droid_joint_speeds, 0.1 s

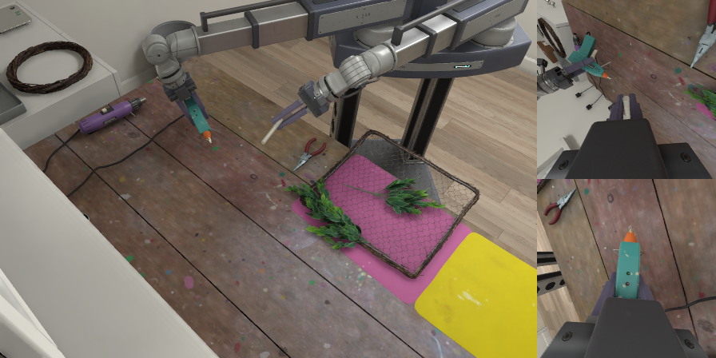R joints 70 135 127 8 -108 -88, 278 -715 107, 3 34 -94, 34 -89 -31, 32. L joints -56 74 105 33 -51 -157, 379 -489 176, 1 -76 -66, 36 61 -70, 9. Torso joints 643. Camera 1238 -536 959, -65 2 -76, 2 100 0

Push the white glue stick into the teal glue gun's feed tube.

[-0.05, -0.034, -0.034, 0.65, 0.02, 1.18, 0.99, -0.16, 0.010, 0.009, 0.05, 0.04, -0.02, 1.00, 0.000]
